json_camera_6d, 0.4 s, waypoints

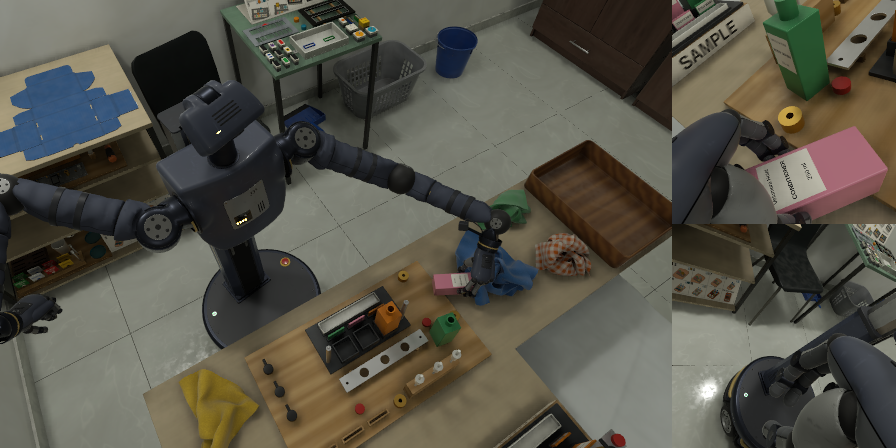R -719 243 1070, -1 55 83, 6 -83 55, 20, tips 14 29 124, 23 65 125, 6 64 125, -10 40 66, -21 39 60. L 385 180 1329, -33 52 79, 0 -83 55, 44, tips 15 -17 124, 23 -75 125, 6 -75 125, -9 -41 57, -21 -41 52. Base. Camera 2056, 1 -55 -83
{"right": {"position": [-0.719, 0.243, 1.070], "rotation": [-0.998, -0.053, 0.024, 0.057, -0.830, 0.554], "gripper": 0.020, "thumb": [0.014, 0.029, 0.124], "index": [0.023, 0.065, 0.125], "middle": [0.006, 0.064, 0.125], "ring": [-0.010, 0.040, 0.066], "little": [-0.021, 0.039, 0.060]}, "left": {"position": [0.385, 0.180, 1.329], "rotation": [-0.943, -0.181, -0.279, -0.004, -0.833, 0.553], "gripper": 0.044, "thumb": [0.015, -0.017, 0.124], "index": [0.023, -0.075, 0.125], "middle": [0.006, -0.075, 0.125], "ring": [-0.009, -0.041, 0.057], "little": [-0.021, -0.041, 0.052]}, "base": [0.000, 0.000, 0.000]}

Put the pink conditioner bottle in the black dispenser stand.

{"right": {"position": [-0.719, 0.243, 1.070], "rotation": [-0.998, -0.053, 0.024, 0.057, -0.831, 0.553], "gripper": 0.020, "thumb": [0.014, 0.029, 0.124], "index": [0.023, 0.065, 0.125], "middle": [0.006, 0.064, 0.125], "ring": [-0.010, 0.040, 0.066], "little": [-0.021, 0.039, 0.060]}, "left": {"position": [0.383, 0.171, 1.314], "rotation": [-0.957, -0.188, -0.221, 0.030, -0.821, 0.570], "gripper": 0.029, "thumb": [0.018, -0.056, 0.111], "index": [0.022, -0.054, 0.120], "middle": [0.005, -0.054, 0.118], "ring": [-0.010, -0.042, 0.056], "little": [-0.021, -0.041, 0.052]}, "base": [0.000, 0.000, 0.000]}
